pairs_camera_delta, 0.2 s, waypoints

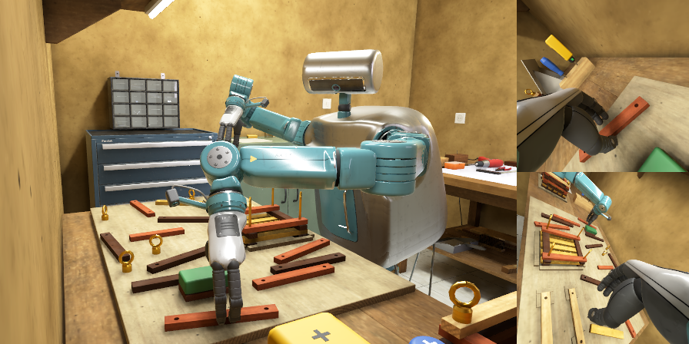R -84 -69 1172, -1 98 17, -38 15 -91, 35, tips 15 22 124, 21 72 125, 4 72 125. L -53 201 570, -1 98 17, -23 -17 96, 34, tips 15 -23 124, 21 -72 126, 4 -71 125. Base. Camera 338, 1 -98 -18

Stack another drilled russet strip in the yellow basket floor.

R: position x=+0 y=+0 z=+0 thumb thumb_x=+0 thumb_y=+0 thumb_z=+0 index index_x=+0 index_y=+0 index_z=+0 middle middle_x=+0 middle_y=-1 middle_z=+0 | L: position x=+0 y=+8 z=+2 grip=-18 thumb thumb_x=+0 thumb_y=-10 thumb_z=+0 index index_x=+0 index_y=+11 index_z=+0 middle middle_x=+0 middle_y=+10 middle_z=+0 | base forward=+0 left=+0 turn_left=+0.0
